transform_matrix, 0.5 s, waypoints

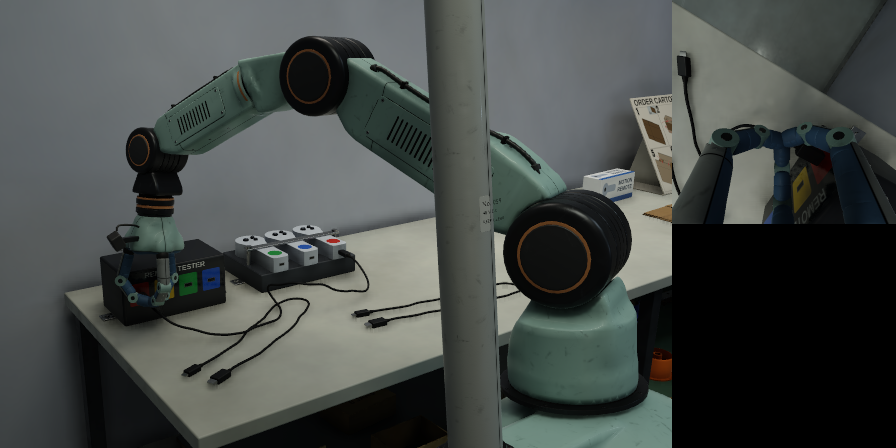R 551 280 50, -11 15 -98, 99 1 -11, 0, tips 0 -6 132, 7 1 133, -6 1 133. Base. Camera -528 681 525, 78 -56 -29, -58 -82 1
matrix: 0.011 0.994 -0.110 0.551 0.989 0.006 0.148 0.280 0.148 -0.110 -0.983 0.050; gripper: 0.000; thumb: 0.000 -0.006 0.132; index: 0.007 0.001 0.133; middle: -0.006 0.001 0.133
base: 0.000 0.000 0.000

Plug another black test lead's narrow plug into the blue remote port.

matrix: 0.011 0.994 -0.109 0.549 0.989 0.006 0.148 0.280 0.148 -0.110 -0.983 0.051; gripper: 0.022; thumb: 0.000 -0.018 0.133; index: 0.016 0.010 0.133; middle: -0.016 0.009 0.133
